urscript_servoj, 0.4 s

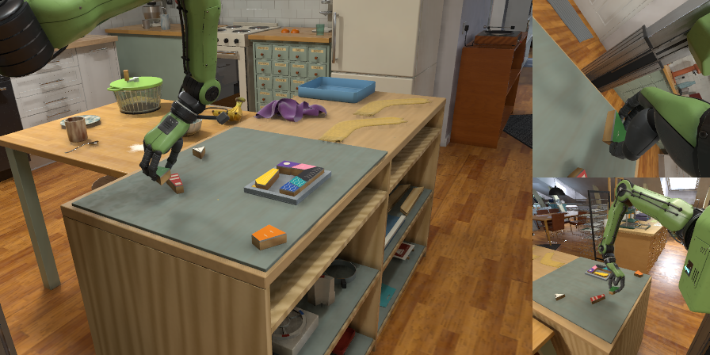R joints -61 141 105 46 -11, 366 -253 101, 23 35 -91, -89 46 -4, 32, tips 15 22 124, 24 72 125, 6 67 125, -10 43 56. Torso joints 726. Base. Camera -588 -672 516, 90 15 -40, 15 -99 -3
servoj([-1.0579, 2.4543, 1.8358, 0.8018, -0.1859])
rq_move(170)
set_thumb([0.015, 0.022, 0.124])
set_index([0.024, 0.072, 0.125])
set_middle([0.006, 0.067, 0.125])
set_ring([-0.010, 0.043, 0.056])
set_torso([0.726])
set_base([0.000, 0.000, 0.0000])

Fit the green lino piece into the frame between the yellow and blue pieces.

servoj([-1.0717, 2.4550, 1.8331, 0.7872, -0.1951])
rq_move(210)
set_thumb([0.016, 0.036, 0.121])
set_index([0.023, 0.067, 0.124])
set_middle([0.006, 0.060, 0.123])
set_torso([0.774])
